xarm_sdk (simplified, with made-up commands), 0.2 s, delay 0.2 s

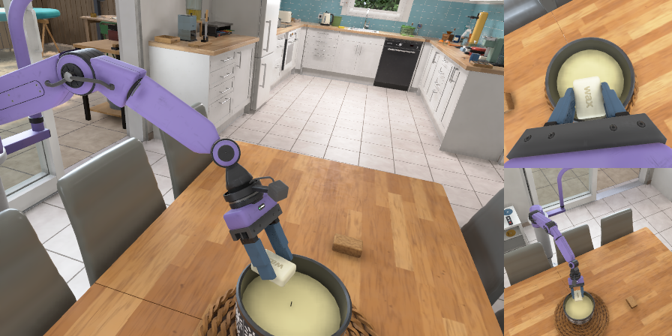R 762 -8 205, 57 -17 -81, -28 -96 0, 49. Camera 829 -464 633, -24 85 -47, 94 32 9
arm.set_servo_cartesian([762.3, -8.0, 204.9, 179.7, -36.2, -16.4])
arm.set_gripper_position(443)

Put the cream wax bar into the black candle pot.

arm.set_servo_cartesian([764.9, -10.0, 163.9, 179.8, -36.3, -16.4])
arm.set_gripper_position(352)
